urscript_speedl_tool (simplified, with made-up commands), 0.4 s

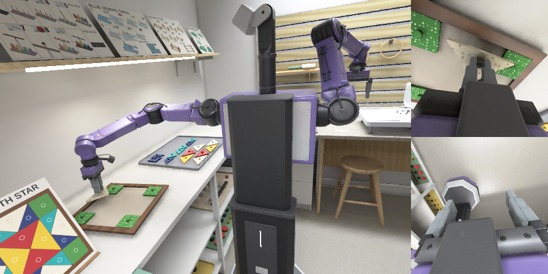R 708 241 1118, 0 100 0, 92 0 -40, 94. L -534 492 890, 1 100 0, 4 0 100, 13. Base. Camera 564, -3 32 95, 99 11 0

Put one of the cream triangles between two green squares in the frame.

right: speedl(in_tool([0.000, 0.000, 0.000, 0.00, 0.00, 0.00]), a=5)
right: rq_move(0)
left: speedl(in_tool([0.006, -0.011, 0.027, 0.00, 0.00, 0.00]), a=5)
left: rq_move(255)
set_base([0.000, 0.000, 0.000])
